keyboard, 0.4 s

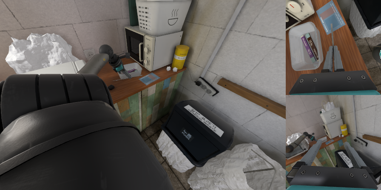R 362 185 78, -26 7 96, 89 40 21, 80. L -94 397 560, 40 87 30, 31 18 -93, 4. Camera 1282, 0 72 69, 100 0 0

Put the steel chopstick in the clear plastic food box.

L> a7 r26 w57 i9 e12 j5 x3
